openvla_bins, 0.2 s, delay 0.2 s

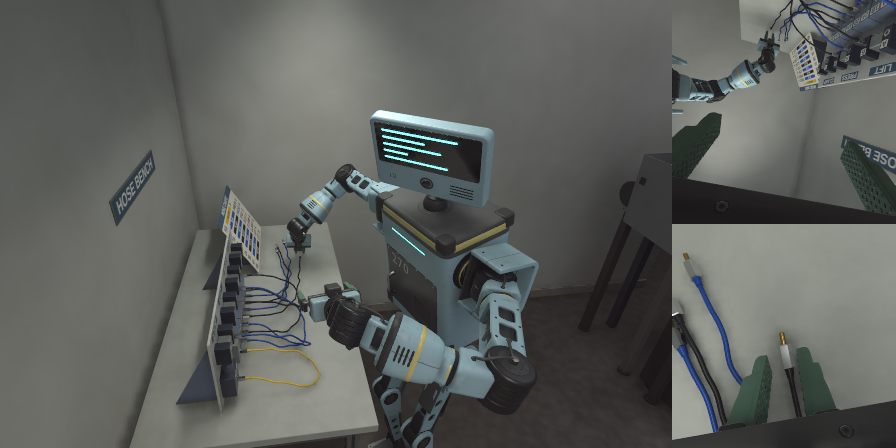R -172 127 1914, -3 52 85, 100 0 3, 24. L -30 167 1003, -28 -16 95, -96 13 -26, 110. Base. Camera 1085, 1 -87 -49

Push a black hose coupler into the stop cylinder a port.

128 133 133 128 128 128 57 128 128 128 128 128 128 254 128 128 128
